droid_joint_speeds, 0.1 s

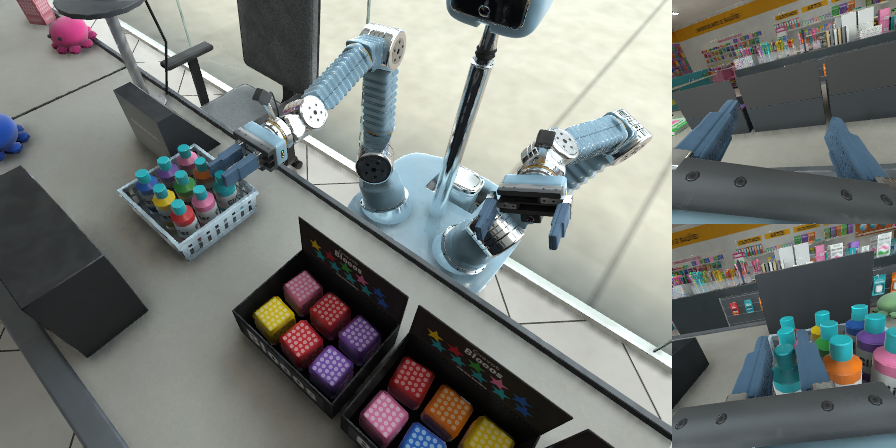R joints -125 17 -115 107 32 -10 144, 578 -180 1034, 100 4 2, 4 -100 0, 28. L joints -8 -41 13 124 97 -28 44, 374 282 1061, 98 18 5, 19 -89 -41, 94. Torso joints 249. Camera 833 324 1561, -46 -41 -79, -67 75 0

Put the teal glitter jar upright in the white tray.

[0.00, 0.00, 0.00, 0.00, 0.00, 0.00, 0.00, 0.54, 0.00, 0.00, 0.00, 0.00, 0.00, 0.00, 0.00, 0.00, 0.000]
